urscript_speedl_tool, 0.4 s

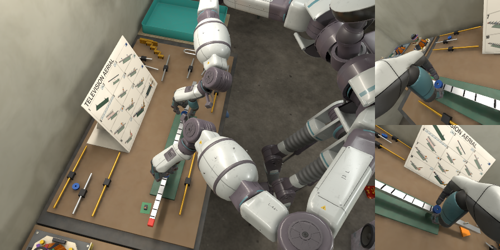R 32 1016 819, 0 100 1, -95 0 31, 18, tips 21 31 153, 23 85 155, 9 54 92. L -36 1015 524, 0 100 0, 87 0 50, 17, tips 22 -32 153, 23 -84 155, 9 -54 93. Base. Camera 1119, 4 80 59, 100 -5 0

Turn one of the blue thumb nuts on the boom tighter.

speedl(in_tool([0.000, -0.001, 0.000, 0.00, 0.01, -0.67]), a=5) # right
rq_move(218) # right
set_thumb([0.000, 0.000, 0.000]) # right
set_index([0.000, 0.000, 0.000]) # right
set_middle([0.000, 0.000, 0.000]) # right
speedl(in_tool([0.000, 0.000, 0.000, 0.00, 0.00, 0.00]), a=5) # left
rq_move(219) # left
set_thumb([0.000, 0.000, 0.000]) # left
set_index([0.000, 0.000, 0.000]) # left
set_middle([0.000, 0.000, 0.000]) # left
set_base([0.000, 0.000, 0.000])
